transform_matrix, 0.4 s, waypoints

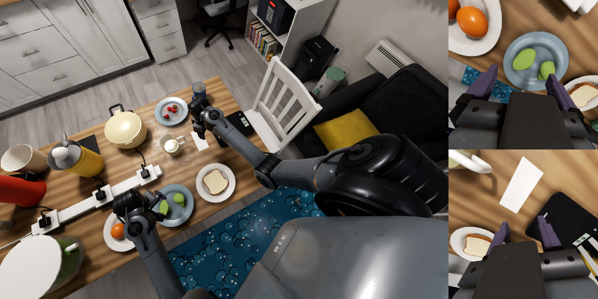R 520 -291 119, 0 0 -100, 32 -95 0, 54. L 450 110 129, 0 0 -100, 0 -100 0, 94. Base. Camera 195 -43 899, 23 -28 -93, -78 -63 0
right matrix: 0.947 0.320 -0.004 0.520 0.320 -0.947 -0.001 -0.291 -0.004 -0.001 -1.000 0.119; gripper: 0.054
left matrix: 1.000 0.000 0.000 0.450 0.000 -1.000 0.000 0.110 0.000 0.000 -1.000 0.129; gripper: 0.094
base: 0.000 0.000 0.000

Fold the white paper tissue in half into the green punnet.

right matrix: 0.720 0.694 -0.004 0.559 0.694 -0.720 0.001 -0.277 -0.002 -0.004 -1.000 0.106; gripper: 0.024
